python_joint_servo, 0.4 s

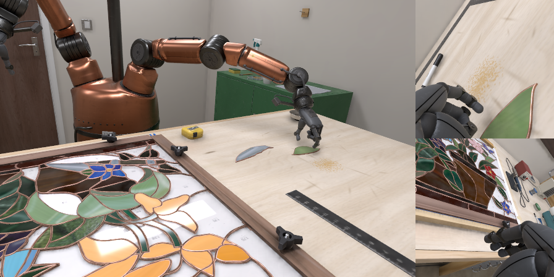R joints -24 26 -4 103 -56 32 58, 534 -58 184, 0 0 -100, 100 0 0, 81, tips 13 -10 103, 18 89 104, 3 90 105, -11 90 102. L joints 65 59 -38 36 -113 -49 115, 267 826 -2, 1 1 -100, -77 -63 -1, 39, tips 13 -4 97, 13 -75 97, 5 -37 62, -9 -34 55. Torso joints 152. Camera 1188 677 351, -91 -18 -38, -22 97 6
right.servo_j([-0.418, 0.452, -0.070, 1.804, -0.981, 0.561, 1.015])
right.gripper.move(0.081)
right.move_thumb(0.013, -0.010, 0.103)
right.move_index(0.018, 0.089, 0.104)
right.move_middle(0.003, 0.090, 0.105)
right.move_ring(-0.011, 0.090, 0.102)
left.servo_j([1.129, 1.037, -0.671, 0.620, -1.976, -0.860, 2.011])
left.gripper.move(0.039)
left.move_thumb(0.013, -0.004, 0.097)
left.move_index(0.013, -0.075, 0.097)
left.move_middle(0.005, -0.037, 0.062)
left.move_ring(-0.009, -0.034, 0.055)
torso.move(0.152)

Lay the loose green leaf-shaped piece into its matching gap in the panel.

right.servo_j([-0.419, 0.453, -0.070, 1.803, -0.982, 0.562, 1.015])
left.servo_j([1.142, 1.097, -0.678, 0.566, -1.974, -0.849, 2.036])
left.move_middle(0.005, -0.037, 0.063)
